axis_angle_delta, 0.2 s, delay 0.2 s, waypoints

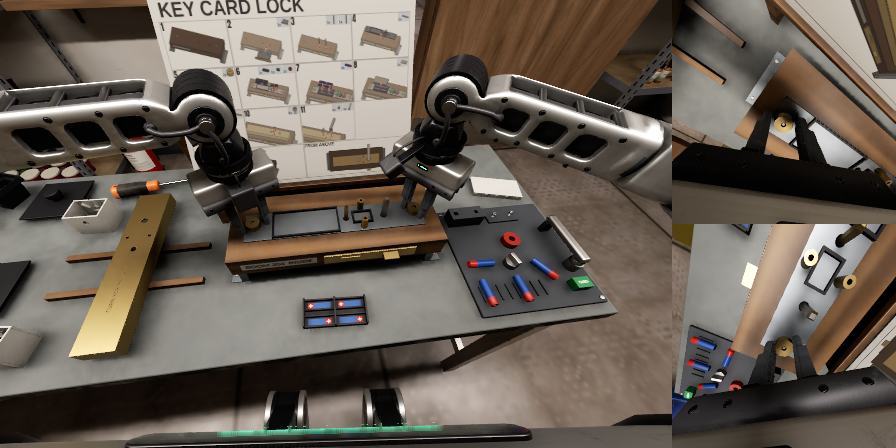R 426 -151 105, 0 0 -100, 70 71 0, 24. L 397 137 104, 0 0 -100, 50 -86 0, 34. Base. Head -1 53. Camera 114 -2 467, 60 -1 -80, -2 -100 0

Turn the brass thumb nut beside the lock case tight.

right position: 0.0 0.0 0.0; rotation: 0.00 0.00 -1.00 45.6; gripper: 0.0
left position: 0.0 0.0 -0.1; rotation: 0.01 0.00 1.00 45.9
base: 0.0 0.0 0.0
